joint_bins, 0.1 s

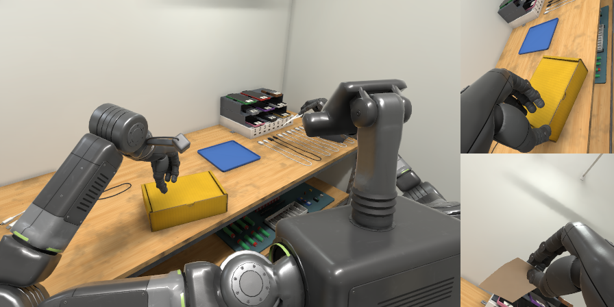R joints 68 46 -26 82 114 -28 -49, 716 -257 1017, 72 54 -42, 34 26 91, 0, tips 15 40 123, 23 50 125, 6 51 125, -10 42 56, -22 42 51. L joints 135 87 -74 125 111 -84 14, 380 304 1013, 7 -5 -100, -85 52 -8, 26, tips 15 -26 124, 21 -67 126, 4 -67 125, -12 -68 122, -27 -70 109. Torso joints 131. Base. Camera -180 341 1384, 84 -28 -47, -31 -95 3

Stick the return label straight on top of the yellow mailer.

128 128 128 128 128 128 128 0 128 128 128 128 128 128 128 128 128 128 128 128 128 128 128 128 128 128 128 128 128 128 69 128 128 128 128 128 128 128 128 128 128 128 128 128 128 128 128 119 150 131
